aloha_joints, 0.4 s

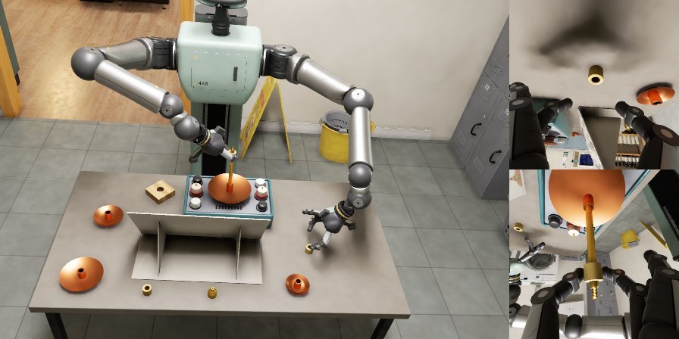R joints 111 31 -111 110 -32 41 -22, 411 55 271, -38 61 -69, -86 -51 2, 22, tips 0 -22 145, 23 79 144, 0 17 147, -23 88 141. L joints 93 48 -118 64 -55 41 -67, 606 344 73, 0 -51 -86, 100 0 0, 62, tips 0 41 139, 23 -98 133, 0 -39 141, -23 -102 129. Torso joints 687. Base. Camera 1627 -4 1245, -76 9 -65, 4 99 9
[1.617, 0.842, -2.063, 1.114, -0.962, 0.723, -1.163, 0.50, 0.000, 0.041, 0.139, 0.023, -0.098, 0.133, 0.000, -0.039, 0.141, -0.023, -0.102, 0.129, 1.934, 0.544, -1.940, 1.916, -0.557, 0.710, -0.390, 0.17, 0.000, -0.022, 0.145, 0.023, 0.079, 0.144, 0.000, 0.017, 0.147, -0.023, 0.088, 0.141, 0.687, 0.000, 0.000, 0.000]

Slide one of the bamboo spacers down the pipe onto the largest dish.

[1.620, 0.843, -2.063, 1.116, -0.964, 0.723, -1.163, 0.50, 0.000, 0.041, 0.139, 0.023, -0.102, 0.129, 0.000, -0.039, 0.140, -0.023, -0.103, 0.129, 1.826, 0.506, -2.044, 1.887, -0.492, 0.611, -0.490, 0.05, 0.000, -0.015, 0.143, 0.023, 0.079, 0.144, 0.000, 0.008, 0.143, -0.023, 0.089, 0.140, 0.686, 0.000, 0.000, 0.000]
